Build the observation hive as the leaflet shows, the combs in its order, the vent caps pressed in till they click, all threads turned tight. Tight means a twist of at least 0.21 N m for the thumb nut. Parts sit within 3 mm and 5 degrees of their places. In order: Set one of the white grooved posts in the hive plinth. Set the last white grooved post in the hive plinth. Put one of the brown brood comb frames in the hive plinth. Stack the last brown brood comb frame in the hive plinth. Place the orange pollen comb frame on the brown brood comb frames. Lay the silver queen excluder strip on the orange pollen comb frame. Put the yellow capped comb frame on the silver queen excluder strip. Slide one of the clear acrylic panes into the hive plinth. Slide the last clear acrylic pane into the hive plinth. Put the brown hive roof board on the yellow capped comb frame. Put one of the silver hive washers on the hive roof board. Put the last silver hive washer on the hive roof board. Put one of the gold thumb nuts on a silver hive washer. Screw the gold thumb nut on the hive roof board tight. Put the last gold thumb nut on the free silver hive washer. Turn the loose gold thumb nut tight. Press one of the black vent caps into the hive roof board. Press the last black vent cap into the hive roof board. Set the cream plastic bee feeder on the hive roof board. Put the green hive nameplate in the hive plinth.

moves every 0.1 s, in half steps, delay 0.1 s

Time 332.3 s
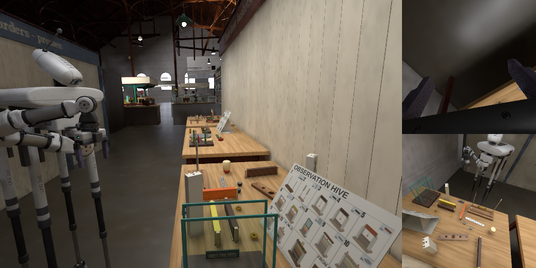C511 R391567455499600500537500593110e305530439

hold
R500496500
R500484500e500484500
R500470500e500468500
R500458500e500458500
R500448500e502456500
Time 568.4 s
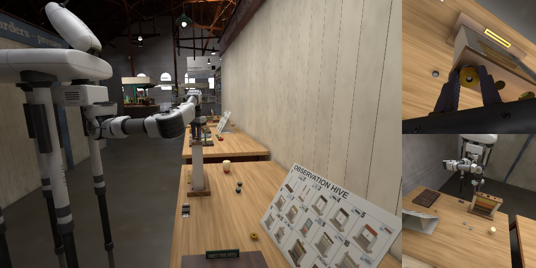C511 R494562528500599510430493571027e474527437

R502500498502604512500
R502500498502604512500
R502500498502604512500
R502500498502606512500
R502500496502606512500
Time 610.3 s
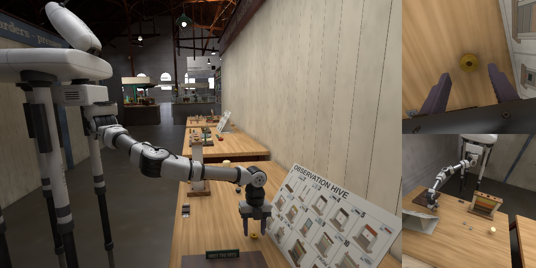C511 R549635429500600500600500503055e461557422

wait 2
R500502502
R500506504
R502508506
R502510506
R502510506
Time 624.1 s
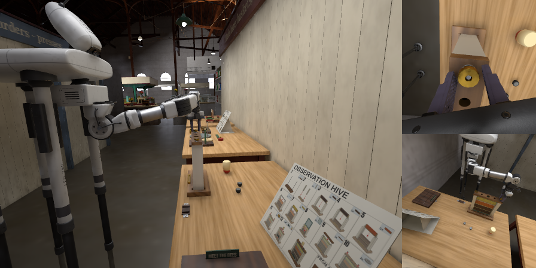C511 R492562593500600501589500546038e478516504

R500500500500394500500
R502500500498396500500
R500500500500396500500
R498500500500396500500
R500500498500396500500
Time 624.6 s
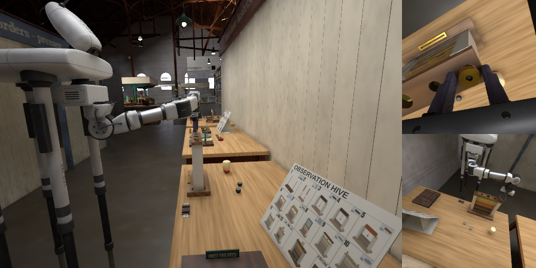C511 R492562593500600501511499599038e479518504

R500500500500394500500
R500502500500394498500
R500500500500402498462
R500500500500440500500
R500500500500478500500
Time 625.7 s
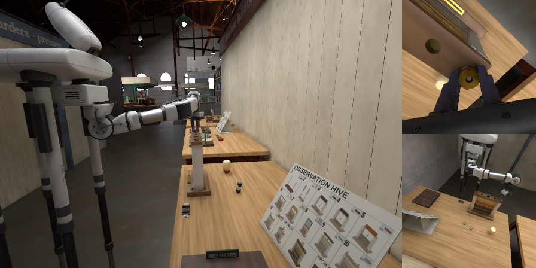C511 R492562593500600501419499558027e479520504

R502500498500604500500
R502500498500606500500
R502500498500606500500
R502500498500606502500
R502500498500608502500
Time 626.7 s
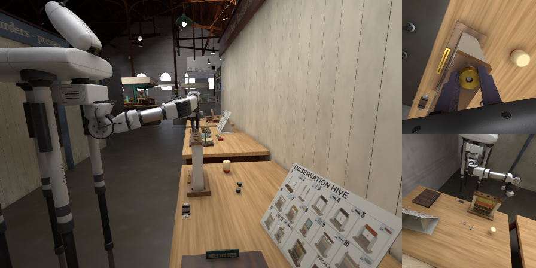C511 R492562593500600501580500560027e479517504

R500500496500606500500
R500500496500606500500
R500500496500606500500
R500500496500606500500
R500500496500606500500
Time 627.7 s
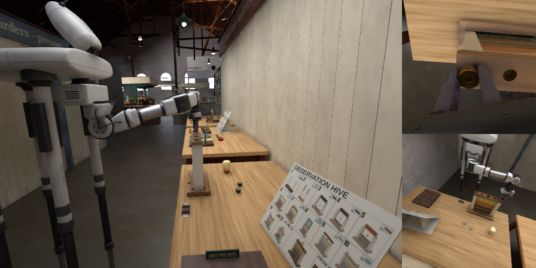C511 R492563593500600500515500401027e478512504

R498500498500606502500
R498500498500606500500
R498500498500606500500
R498500498502606502500
R498500498502606500500
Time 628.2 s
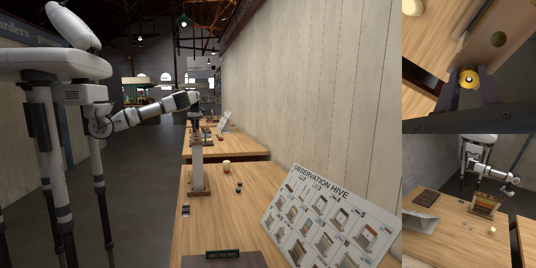C511 R492563593500600500426500433027e477508504

R500500498500600500500
R500500500500562500500
R500500500500522500500
hold
hold
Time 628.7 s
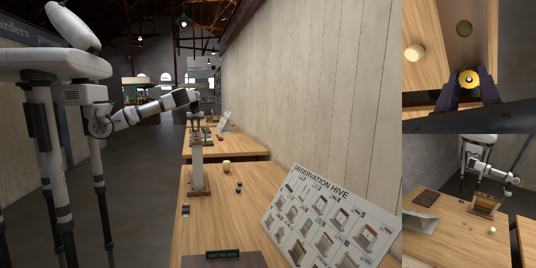C511 R492563593500600500401500484027e476506504

R500500500500500500511
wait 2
R500500500500492500500
R500500500500456500500
R500500500500418500500
R500500498500400500500
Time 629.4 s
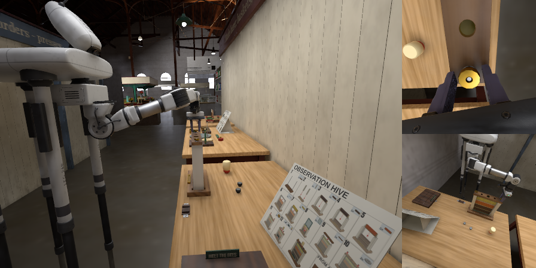C511 R492563593500600500407500462038e476507504

R500500500500396500500
R500500500500394500500
R500500500500394500500
R500500500500396498500
R500500500500396498500
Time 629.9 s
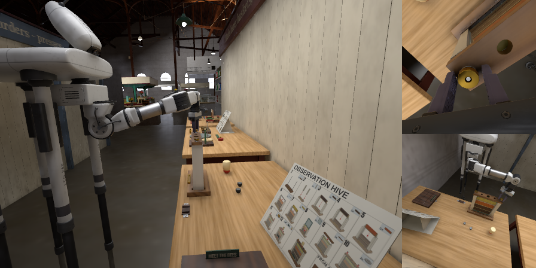C511 R492563592500600500480500402038e477511503

R500500500500396500500
R500500500500396500500
R500500500500394500500e502516500
R500500500500394500500
R500502500500396500500
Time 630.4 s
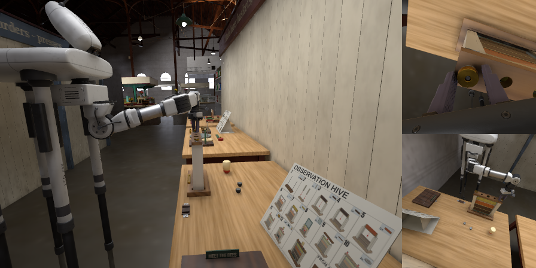C511 R492563592500600500570500429038e478514504

R500500500500396498500
R500500500500396498500
R500500500500396500500
R500500500500394500500
R500500500500394500500
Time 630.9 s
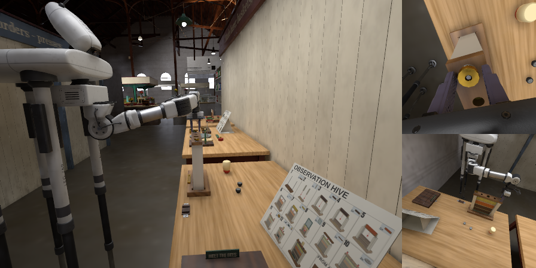C511 R492563592500600500600500508038e478516504

R500500500500396500500
R500500500500396500500
R500500500500396498500
R500500500500396498500
R500500500498394500500
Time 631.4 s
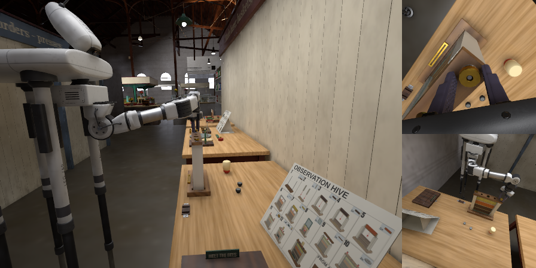C511 R492563593500600501540499592038e479518504

R500500500498394500500
R500500502500396500500
R500500500500396500500
R500500500500396500500e502514504
R500500500500402500462
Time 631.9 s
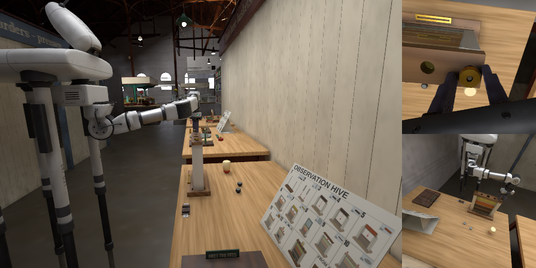C511 R492562593500600500446499584038e479520504

R498502500500438500500
hold
R500500500
R502500500500500500500
hold
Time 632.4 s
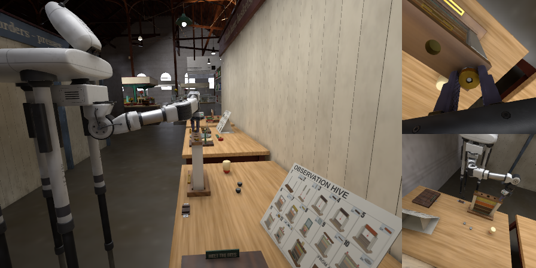C511 R492563593499600500419499558027e479521504

hold
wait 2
R502500500500544500500
R502500500500588500500
R502500500500604500500
R502500500500606500500
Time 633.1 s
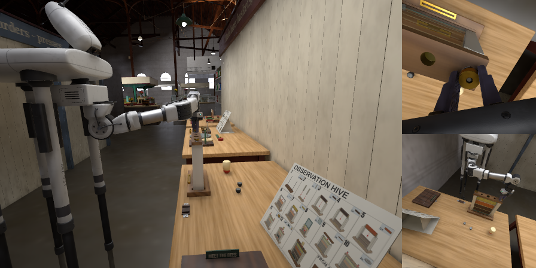C511 R491563593500600501448499586027e479520504

R502500498500608500500
R502500498500608500500
R502500498500606500500
R502500498500606500500
R502500496500608500500
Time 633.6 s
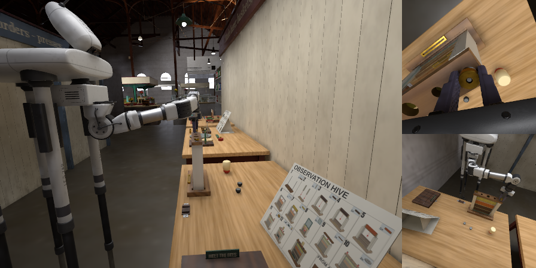C511 R491563593500600500551500586027e479518504

R502500496500608500500
R502500496500608500500
R502500496500606500500
R502500494500606500500
R500500494502608500500
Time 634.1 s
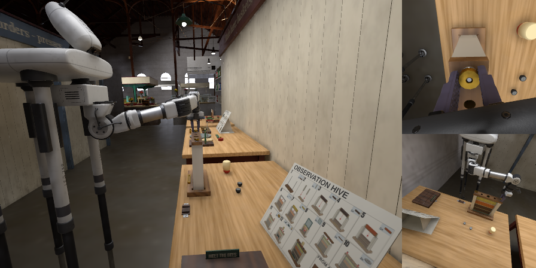C511 R492563593500600500600500506027e478516504

R500500494500608500500
R500500494500606502500
R498500494500606502500
R498500494500608502500
R498500496500608502500e500498502
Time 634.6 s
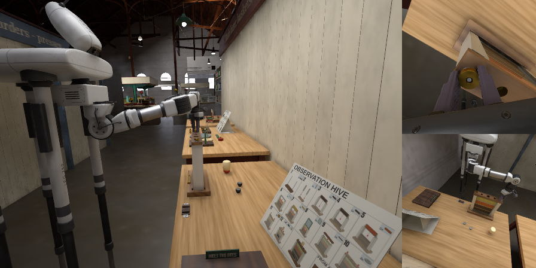C511 R492563593501600501560500420027e478513504

R498500496500606502500
R498500496500606502500
R498500496500606502500
R498500498502606502500
R498500498502606502500
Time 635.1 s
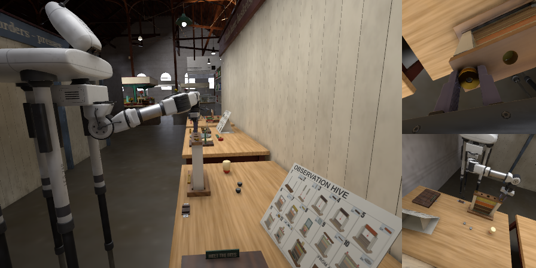C511 R492563593500600500467500406027e477511504

R498500498502608502500
R498500498500608500500
R498500500500606500500
R498500500500598500500
R500500500500560500500
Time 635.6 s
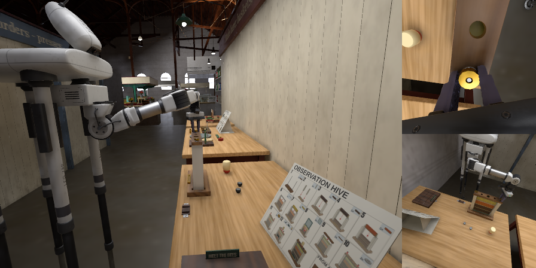C511 R492563592500600500406500467027e477508504

R500500500500522500500
hold
hold
R500500500500498500511
hold
hold
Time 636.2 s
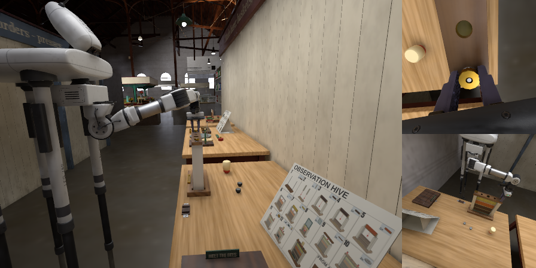C511 R492563592500600500401500484027e476507504

R500500500500492500500
R500500500500456500500
R500500500500418500500
R500500500500400500500
R500500500500396500500
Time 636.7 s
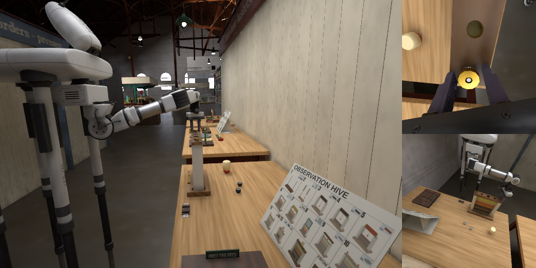C511 R492563592500600500411500453038e477508504

R500500500500394500500
R500500500500394500500
R500500500500396500500
R500500500500396500500
R500500500500396498500
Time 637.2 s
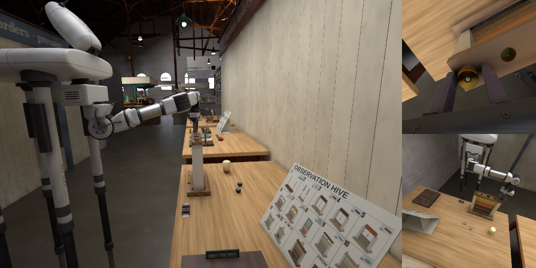C511 R492563593499600500499500400038e478512504

R500500500500396498500
R500500500500394500500
R500500500500394500500
R500500500500396500500
R500500500500396500500
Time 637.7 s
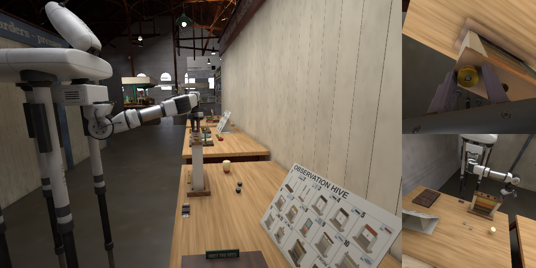C511 R492563592500600500583500444038e478514503

R500500500500396500500
R500500500500396498500
R500502500500394498500e504518502
R500502500500394500500
R500500502500396500500
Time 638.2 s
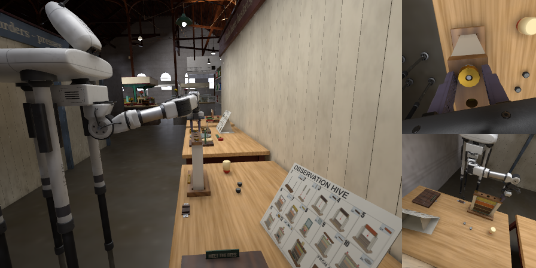C511 R492563592500600501596499528038e479517503

R500500500500396500500
R500500500500396500500
R502500500500396500500
R500500500500394498500
R500500500500394498500
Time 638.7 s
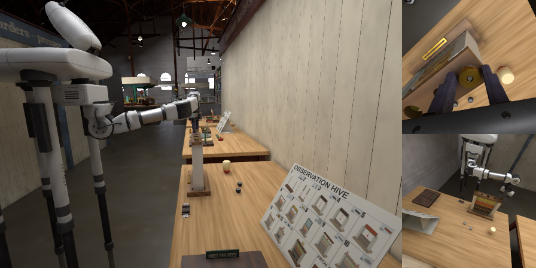C511 R492563593500600501521499598038e479519504

R500500500498396500500
R500500500498396500500
R498500500500396500500
R500500500500402500462
R500500500500438500500
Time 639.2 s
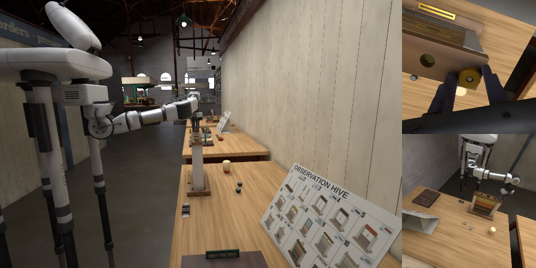C511 R492563593500600501431499572038e479520504

hold
hold
hold
hold
hold
R500500498500544500500
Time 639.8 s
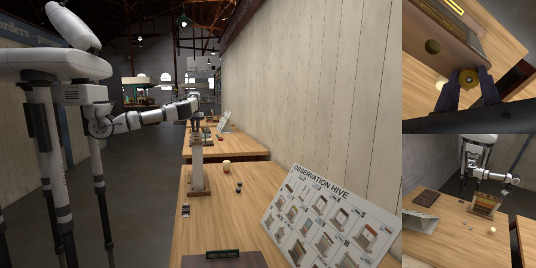C511 R492563593499600501419499558027e479520504

R500500498500586500500
R502500498500604500500e500500498
R502500498500606500500
R502500498500606500500
R502500498500606500500
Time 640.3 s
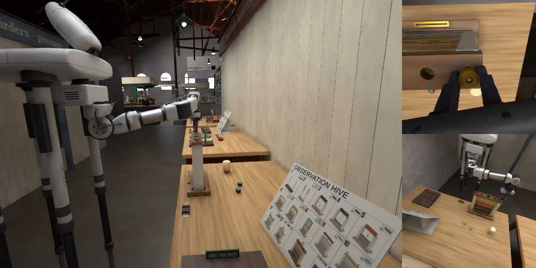C511 R492563593500600501495499600027e479519504

R502500498500606500500
R502500498500606500500
R502500498500608500500
R502500496500608500500
R502500496500606500500
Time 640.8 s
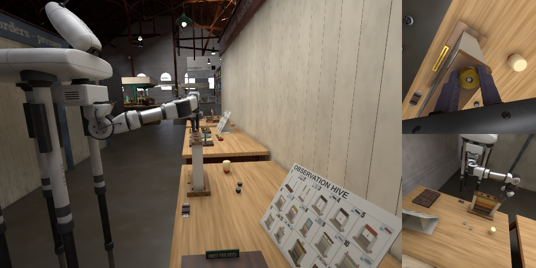C511 R492563593500600500580500560027e478517504

R500500496502606500500
R500500496502606500500
R500500496500606502500
R500500496500606502500
R500500496500606502500e500498498
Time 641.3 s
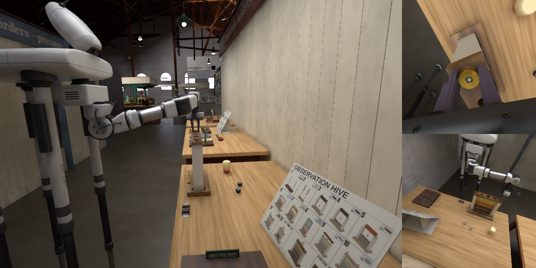C511 R492563593500600501597500476027e478515504

R500500496500606502500
R500500496500606502500
R498500496500606502500
R498500496500608502500
R498500496500608502500
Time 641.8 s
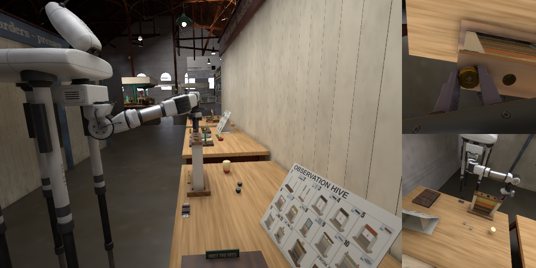C511 R492563593500600500524500403027e478513504

R498500498502606502500
R498500498502606500500
R498500498500606500500
R498500498500606500500
R498500498500606500500
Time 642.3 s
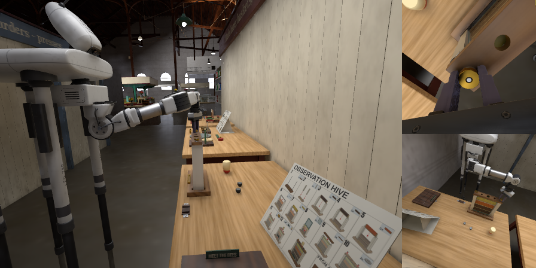C511 R492563593500600500433500426027e477509504

R500500498502604500500
R500500498502598500500
R500500500500562500500
R500500500500524500500
hold
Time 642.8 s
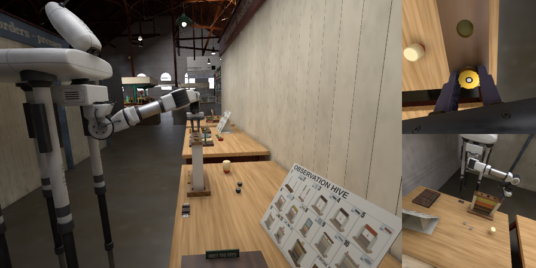C511 R492563593500600500401500483027e476507504

hold
R500500500500500500511
hold
hold
R500500500500492500500
R500500500500454500500
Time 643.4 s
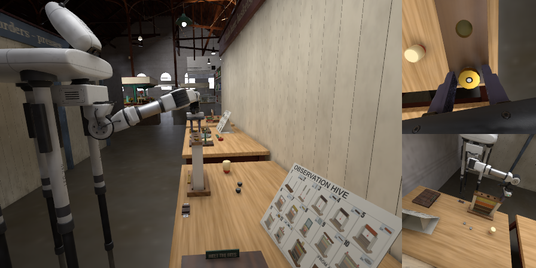C511 R492563593500600500402500482038e476507504

R500500500500416500500
R500500498500400500500
R500500500500396500500e506520500
R500500500500396500500
R500500500500396500500
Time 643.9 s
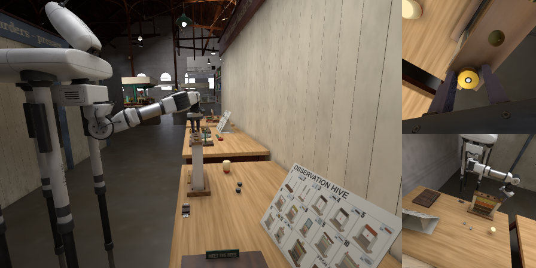C511 R492563593500600500452500412038e477511503

R500502500500394498500
R500500500500394498500
R500500500498396500500
R500500500500396500500
R500500500500396500500
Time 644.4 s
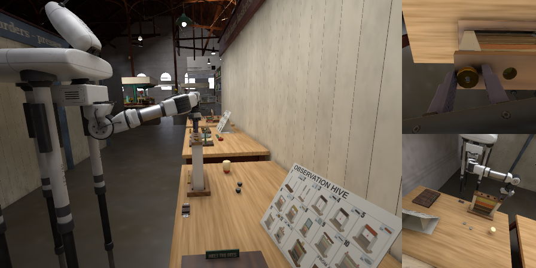C511 R492563593500600500546500411038e478514504

R500500500500396500500
R500500500500394500500
R500500500500394498500
R500500500500396498500
R500500500500396500500
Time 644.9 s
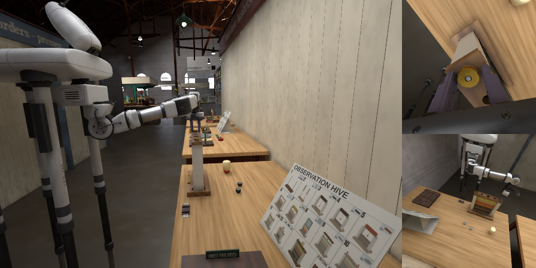C511 R492563593501600500599499489038e478516504

R500500500500396500500
R500500500500396500500
R500500500500394500500e502514502
R500500500500394500500
R500502500500396500500
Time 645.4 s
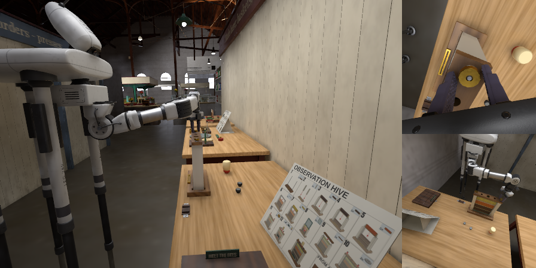C511 R492563593500600501571499570038e479518504

R500500500500396500500
R500500500500396500500
R500500500500394498500
R500500500500394498500
R500500500498396500500
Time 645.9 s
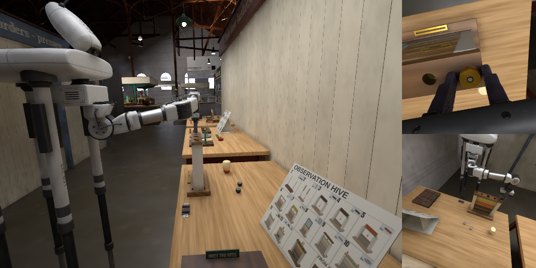C511 R492563592500600501472499596038e479520504

R500500500498396500500
R500500500500402500462
R500500500500438500500
hold
hold
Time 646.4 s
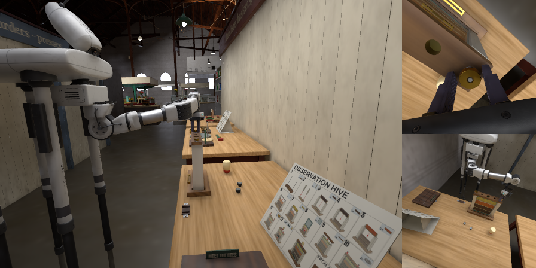C511 R492563593499600500419499558028e479520504

hold
hold
hold
R500500500500544500500
R500500500500588500500
R502500500500604500500e500502498
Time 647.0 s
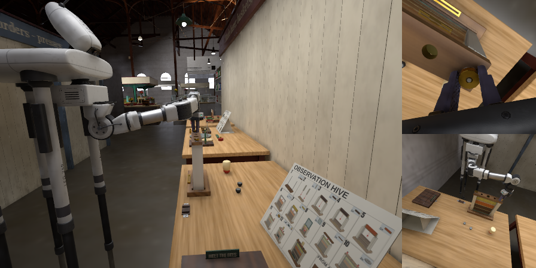C511 R492563593500600500441499581027e479520504

R502500498500604500500
R502500498500604500500
R502500498500604500500
R502500498500606500500
R502500498500606500500
